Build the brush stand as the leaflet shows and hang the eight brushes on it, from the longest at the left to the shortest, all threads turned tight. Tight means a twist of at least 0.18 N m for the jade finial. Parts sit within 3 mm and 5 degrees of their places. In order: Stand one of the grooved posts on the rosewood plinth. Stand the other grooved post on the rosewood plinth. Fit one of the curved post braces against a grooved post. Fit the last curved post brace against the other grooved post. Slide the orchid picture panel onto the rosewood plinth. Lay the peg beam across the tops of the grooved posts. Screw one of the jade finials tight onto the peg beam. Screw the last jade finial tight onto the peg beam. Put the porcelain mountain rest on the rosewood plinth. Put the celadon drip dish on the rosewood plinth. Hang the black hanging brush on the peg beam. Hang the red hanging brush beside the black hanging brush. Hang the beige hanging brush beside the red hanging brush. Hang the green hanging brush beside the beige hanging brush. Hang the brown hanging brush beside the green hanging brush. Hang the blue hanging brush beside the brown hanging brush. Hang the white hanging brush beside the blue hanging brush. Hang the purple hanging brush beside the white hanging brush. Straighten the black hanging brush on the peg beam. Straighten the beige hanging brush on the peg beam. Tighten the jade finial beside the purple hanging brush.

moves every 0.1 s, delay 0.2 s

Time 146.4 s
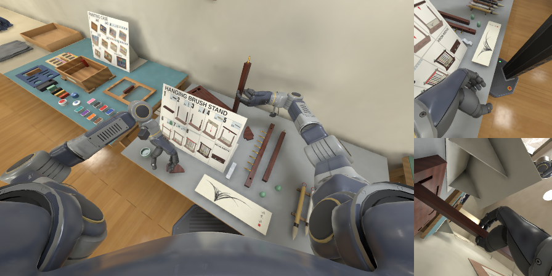C558 R545618390435500576424500435017t516530624i524562626m506562625r490543556l478542550e593599295 L457638301468576443409459496043t515482624i521424625m504424625r487423622l472421609e391593281 E500557

hold
R500499499501500499500
R500500499501500498500
R500500499501500497500
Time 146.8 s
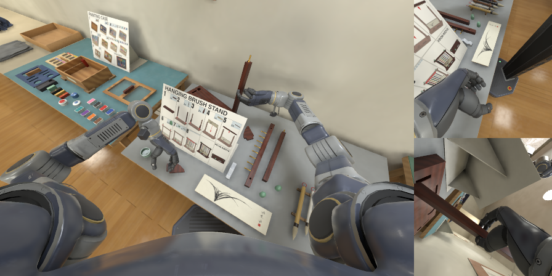C558 R545617390435500576424500435017t516530624i524562626m506562625r490543556l478542550e594599295 L457638301468576443409459496043t515482624i521424625m504424625r487423622l472421609e391593281 E500557

R500500499502500497500t501514496m500496499
R500500499502500498500
R499500498502500498500
hold
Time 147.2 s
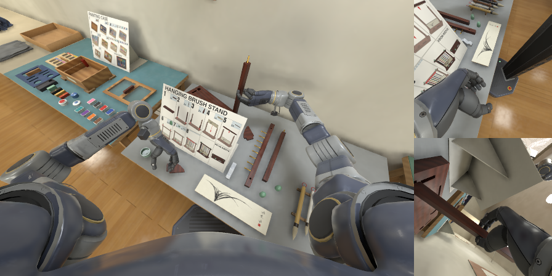C558 R545618390435501576424505435017t516530624i524562626m506562625r490543556l478542550e594599295 L457638301468576443409459496043t515482624i521424625m504424625r487423622l472421609e391593281 E500557

hold
R500499499
hold
hold
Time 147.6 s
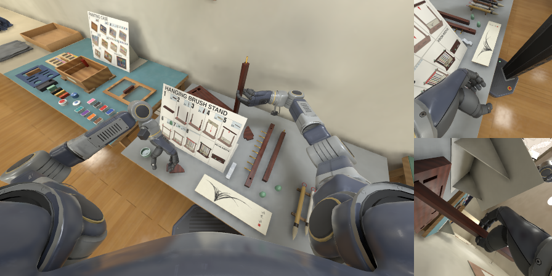C558 R545618390435501576424506435017t516530624i524562626m506562625r490543556l478542550e594599294 L457638301468576443409459496043t515482624i521424625m504424625r487423622l472421609e391593281 E500557

R500499498500500501500
hold
R500499498501500502500
hold
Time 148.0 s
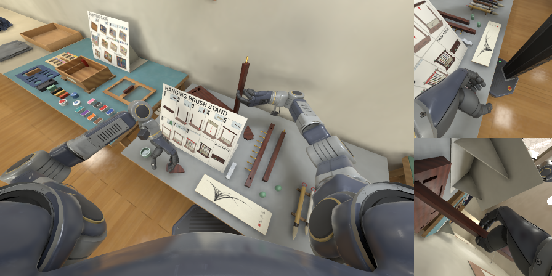C558 R545618390435501576424506435017t516530624i524562626m506562625r490543556l478542550e594599294 L457638301468576443409459496043t515482624i521424625m504424625r487423622l472421609e391593281 E500557

hold
hold
R500499499
R500500499500499501500
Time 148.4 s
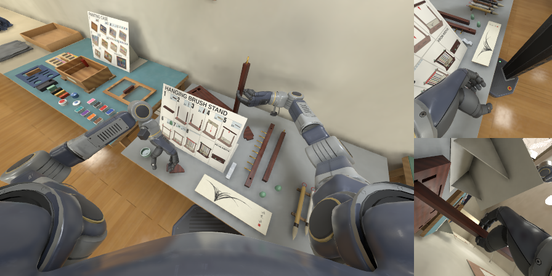C558 R545618390435499576424505435017t516530624i524562626m506562625r490543556l478542550e594599294 L457638301468576443409459496043t515482624i521424625m504424625r487423622l472421609e391593281 E500557

R499501499
R499501499
R500502499
R500504499
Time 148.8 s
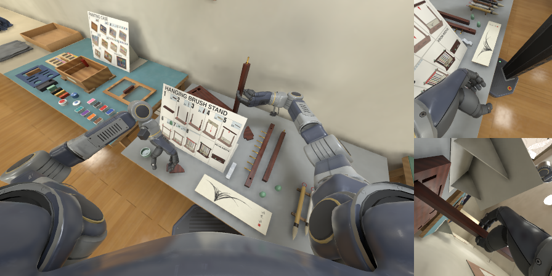C558 R545618390435498576424504435017t516530624i524562626m506562625r490543556l478542550e593599295 L457638301468576443409459496043t515482624i521424625m504424625r487423622l472421609e391593281 E500557

R499504499
R499504498
R500504498
R500504498
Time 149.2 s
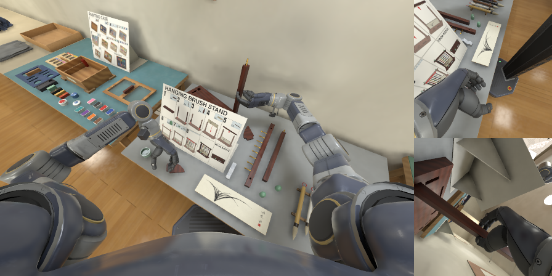C558 R545621390435498576424504435017t516530624i524562626m506562625r490543556l478542550e592599296 L457638301468576443409459496043t515482624i521424625m504424625r487423622l472421609e391593281 E500557

R500504499
R500504499
R500503499
R500503498
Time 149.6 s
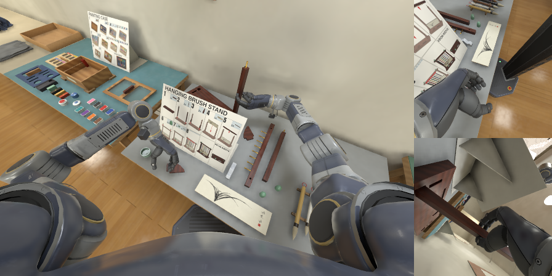C558 R545623390435498576424504435017t516530624i524562626m506562625r490543556l478542550e590599297 L457638301468576443409459496043t515482624i521424625m504424625r487423622l472421609e391593281 E500557

R499503498
R500503499t500514496
R500502499
hold
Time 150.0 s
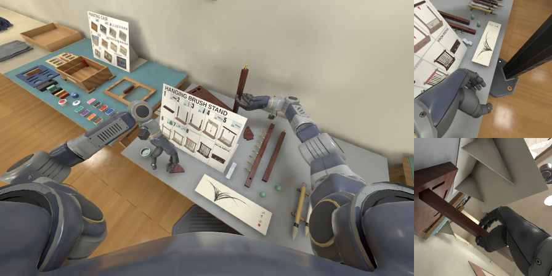C558 R545625390435498576424504435017t516530624i524562626m506562625r490543556l478542550e590600297 L457638301468576443409459496043t515482624i521424625m504424625r487423622l472421609e391593281 E500557

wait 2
R500500498t501507498i499496498m500498499
Rt501500500i500499500m500499500
Rt500498500i500501500m500501500
Rt500498500i500503500m500503500
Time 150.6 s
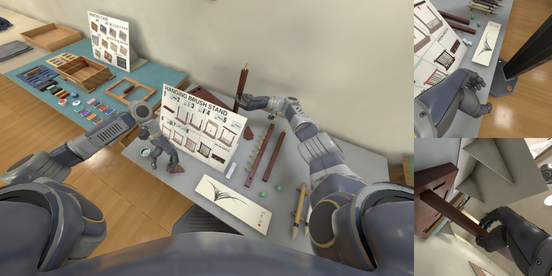C558 R545625390435498576424504435019t515528624i524563626m506563625r490543556l478542550e589600298 L457638301468576443409459496043t515482624i521424625m504424625r487423622l472421609e391593281 E500557

Rt500497500i500504500m500504500
Rt500494500i500508500m500507500r500499502l500499501
Rt500496500i500506500r500500504l501498505
Ri500503500r500499504l500499504
Rr500499503l501498504
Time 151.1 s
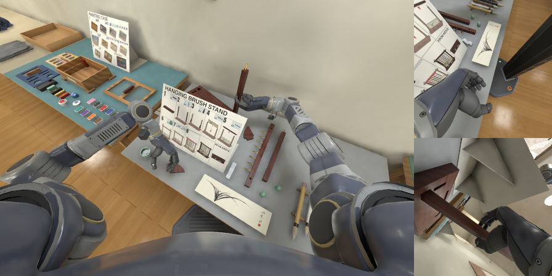C558 R545625390435499576424504435030t515524624i524570626m506569625r490542557l478541551e589600298 L457638301468576443409459496043t515482624i521424625m504424625r487423622l472421609e391593281 E500557

Rr500497504l500499504
R502499497t500495500i500505500m500506500r500499505l500500504
R505499493r500499503
R509499487r500500502
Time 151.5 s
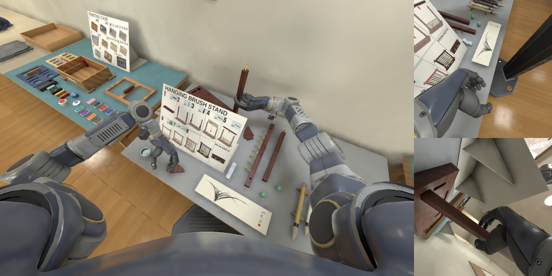C558 R545625390435498576424504435033t515523624i524571626m506571625r490541562l479539556e589600298 L457638301468576443409459496043t515482624i521424625m504424625r487423622l472421609e391593281 E500557

R514499482l501500501
R516499480501499499500t500504500i500497500m500498500
R516496479502498498500t501509499i500494499m500496499r500500499l501500499e517502484
R513494479504496497500t500502500i500498500m500499500r500500501l500499500e516498486
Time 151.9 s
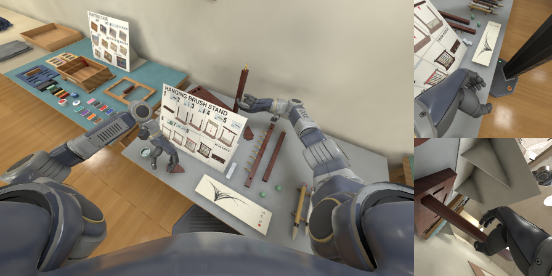C558 R550625385435498576424505435043t515518624i524576626m506576625r490540566l479539559e595603290 L457638301468576443409459496043t515482624i521424625m504424625r487423622l472421609e391593281 E500557

R510490481506494495500t500505499i500496499m500497499r500500499l500500499
R506486485508492492500t500498500i500501500m500498500r500500501l500500501
R502483488510491491500i500501500
R499481490512490491500t500497501
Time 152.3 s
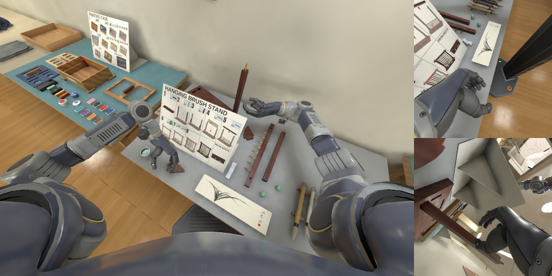C558 R555623377431498572428512431034t515524624i524572625m506573625r490540566l479539559e600602285 L457637301468576443409459496043t515482624i521424625m504424625r487423622l472421609e391593282 E500557

R498481490512489490500
R499481490511489490500
R499481490511490490500i500499500
R499481490512490490500
